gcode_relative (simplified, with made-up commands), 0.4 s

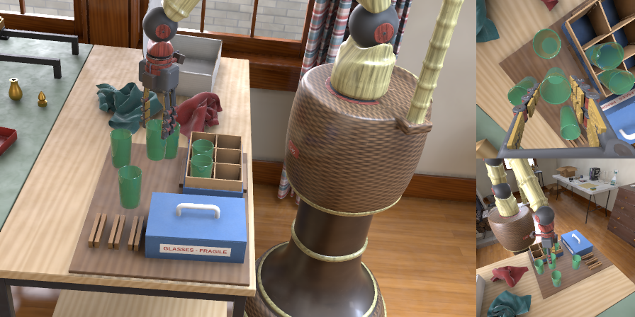R 595 -49 914, 0 0 -100, -64 77 0, 55. Camera 928 1211 1729, -34 -75 -57, -93 35 11

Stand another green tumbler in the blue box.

G91 G1 X-54.9 Y-3.8 Z59.1 A0.0 B0.0 C0.0 S52.7
